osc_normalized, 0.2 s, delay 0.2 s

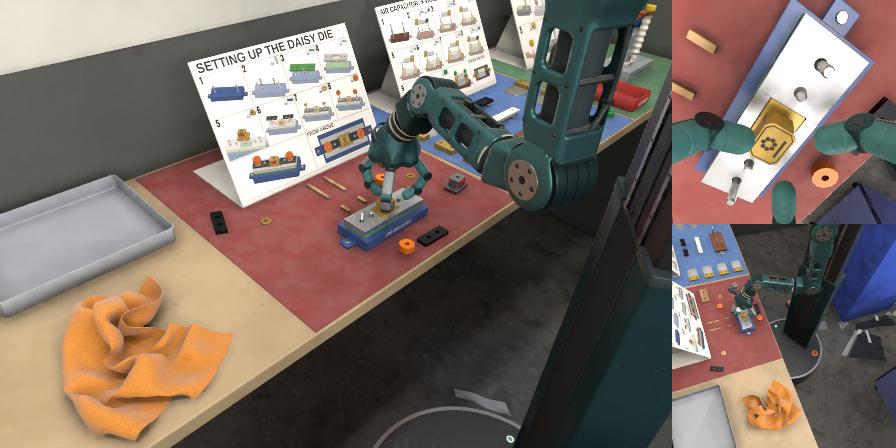R 280 -212 60, -2 2 -100, -86 51 3, 46, tips 0 -31 136, 27 16 136, -27 16 136. Base. Camera 197 678 656, 17 -79 -59, -97 -23 3

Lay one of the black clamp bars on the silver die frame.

[-0.076, 0.010, -0.001, 0.001, -0.001, 0.223, 0.37, 0.000, 0.000, 0.000, 0.000, 0.000, 0.000, 0.000, 0.000, 0.000, 0.000, 0.000, 0.000]
